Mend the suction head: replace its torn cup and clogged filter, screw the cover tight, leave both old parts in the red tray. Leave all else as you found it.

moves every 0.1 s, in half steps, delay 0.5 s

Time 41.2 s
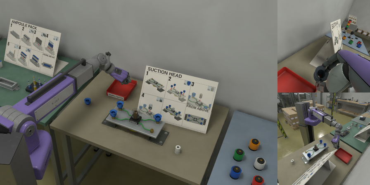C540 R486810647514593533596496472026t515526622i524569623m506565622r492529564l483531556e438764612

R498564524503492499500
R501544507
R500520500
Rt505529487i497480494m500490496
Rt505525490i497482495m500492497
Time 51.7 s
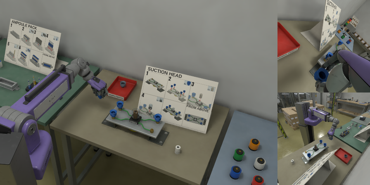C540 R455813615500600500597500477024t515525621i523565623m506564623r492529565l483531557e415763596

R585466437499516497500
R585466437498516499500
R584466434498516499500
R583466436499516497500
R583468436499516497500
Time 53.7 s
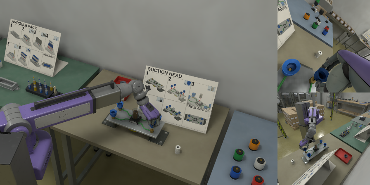C540 R526815562500600500577500436024t515525621i523565622m506564623r492529564l483531556e480764564

Rt501513497
hold
hold
Rt502515496m500494498
hold
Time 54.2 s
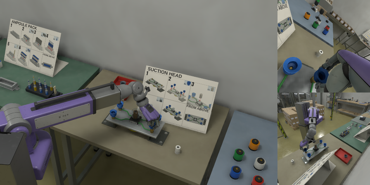C540 R526817562500600500577500436028t514522622i524565623m506565623r492529564l483531556e480766564

hold
R498504499
R499508497t503515496
R499510497
R499510497
R498508499
hold
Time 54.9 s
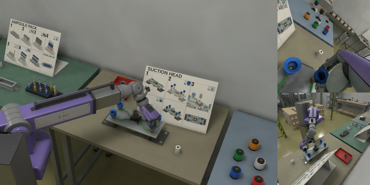C540 R526817562500600500577500436029t514521622i525566623m506565623r492529564l483531556e480766564

hold
hold
R499504502t503522494i498490498m499491497r500500499l500500502
R499508502t504530490i497485496m499487495
R499512502t504530489l501500501
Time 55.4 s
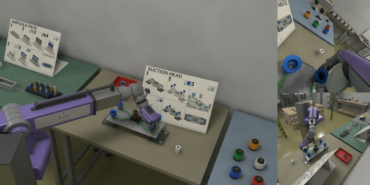C540 R526820561500600500577500436030t515521622i525566623m506565623r492529564l483531556e480768564

R498514499t504531488i497483495m500486494
R500518500t505534487i497481495m500484493l501500500
R500520500t505536485i497478494m500482492
R499512502t505538483
R499506502m499481491
R501498503t504537484
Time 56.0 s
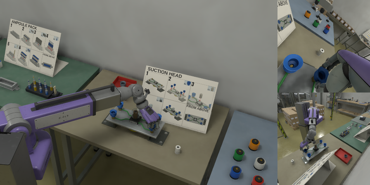C540 R526821561500600500577500436028t515523622i524567623m506565623r492529564l483531557e480769564

R501494503
R501494503
hold
hold
Rt502520494i498489498m499490496
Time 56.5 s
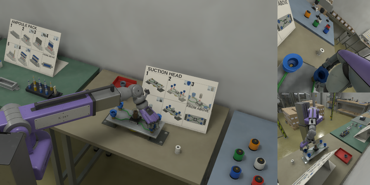C540 R526821561500600500577500436028t516523622i525567623m507565623r492529564l483531557e480770564

Rt500499500i500499500m500499500r500501500
Ri500501500m500501500r500500499
Rr500499500
R499496502t500501500i500501500m500501500r500499500
Rt501500500i500501500
Rt501496499i500505499m500504499r500501500l500500501
Rt500494499i499508499m500510498r499500503l500500502
Rt500493500i499509500m499513499r499502508l500500509
